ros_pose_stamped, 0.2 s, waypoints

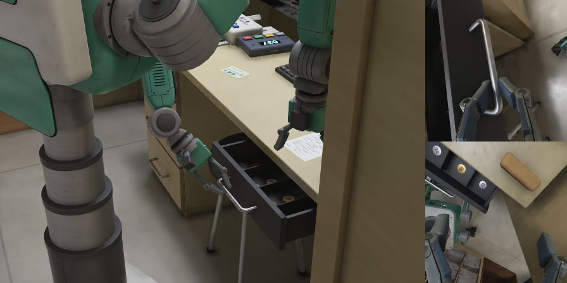R 335 -336 213, 0 0 -100, 0 -100 0, 116. L 354 -97 26, 25 -66 -71, -75 34 -57, 10. Base. Camera -556 -875 854, 64 58 -50, 66 -75 -1
right_pose: {position: {x: 0.3351, y: -0.3363, z: 0.2128}, orientation: {x: -1.000, y: 0.000, z: 0.001, w: 0.001}}
right_gripper: {position: 0.1160}
left_pose: {position: {x: 0.3541, y: -0.0972, z: 0.0260}, orientation: {x: 0.434, y: -0.816, z: 0.378, w: 0.049}}
left_gripper: {position: 0.0095}
base: {forward: 0.0000, left: 0.0000, turn_left: 0.000}

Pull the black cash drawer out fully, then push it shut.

right_pose: {position: {x: 0.3349, y: -0.3359, z: 0.2131}, orientation: {x: -1.000, y: 0.000, z: 0.001, w: 0.002}}
left_pose: {position: {x: 0.3102, y: -0.0771, z: 0.0255}, orientation: {x: 0.434, y: -0.817, z: 0.378, w: 0.050}}
left_gripper: {position: 0.0004}
base: {forward: 0.0000, left: 0.0002, turn_left: 0.000}
